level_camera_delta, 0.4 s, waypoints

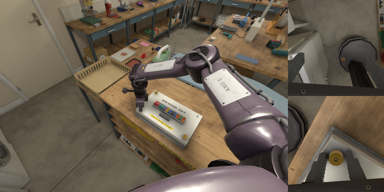R -18 646 469, 1 100 -1, 2 1 100, 34. L -512 376 62, 0 100 0, 84 0 55, 110. Base. Head -21 49. Camera 1596, 0 75 66, 100 0 0

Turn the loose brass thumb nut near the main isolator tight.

R500500500500467501481 L500500500 B500500500
